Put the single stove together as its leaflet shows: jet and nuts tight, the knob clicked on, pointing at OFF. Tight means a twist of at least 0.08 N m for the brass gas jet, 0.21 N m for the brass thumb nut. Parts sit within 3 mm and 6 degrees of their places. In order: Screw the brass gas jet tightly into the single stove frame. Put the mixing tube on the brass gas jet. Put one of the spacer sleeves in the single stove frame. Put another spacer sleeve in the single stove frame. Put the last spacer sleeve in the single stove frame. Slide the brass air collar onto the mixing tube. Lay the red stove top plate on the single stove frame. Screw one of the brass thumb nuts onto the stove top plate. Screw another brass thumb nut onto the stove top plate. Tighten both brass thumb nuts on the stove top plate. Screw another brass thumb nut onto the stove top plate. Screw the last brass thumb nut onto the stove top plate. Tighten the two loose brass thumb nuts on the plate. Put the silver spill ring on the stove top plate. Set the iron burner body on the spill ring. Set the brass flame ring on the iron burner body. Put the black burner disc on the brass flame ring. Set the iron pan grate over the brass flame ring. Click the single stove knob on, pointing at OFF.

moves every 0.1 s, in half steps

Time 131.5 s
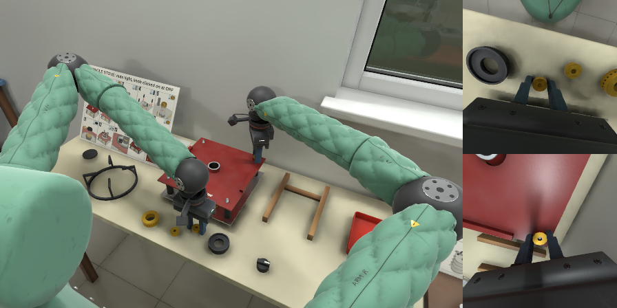C539 R520659439500600500491500600026e583596330 L474681383500600500411500546033e376591454

L501496497
hold
hold
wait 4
L502496495
hold
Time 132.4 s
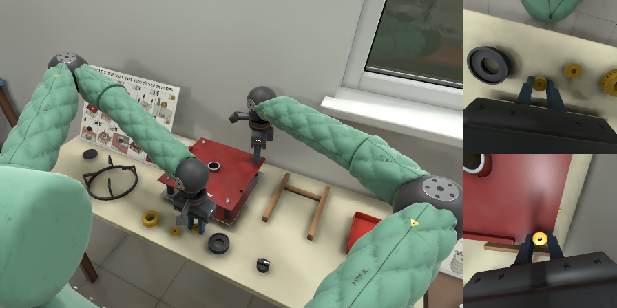C539 R520659439500600500509500600026e583596330 L474681383500600500411500546027e377591454

hold
hold
R499500498500544500500 L499484498
R499500498500586500500e491492509 L499466498
R499500498500606500500 L494438507
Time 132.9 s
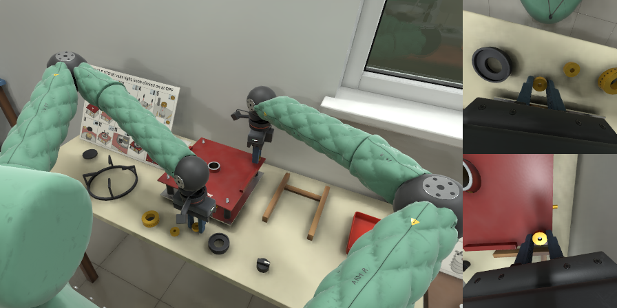C539 R520660439500600500538500592026e583594330 L474678383500600500411500546027e376590454

R499500498500606500500 L486418518501496502500e452464487
R499500498500604500500 L470412540500480500500e418472481
R499500498500596500510 L455416561500464500500e390488477
R497498499500550500500 L443434577500452500500e377508474
R499496498500496500500 L437452587501446502500e378522471
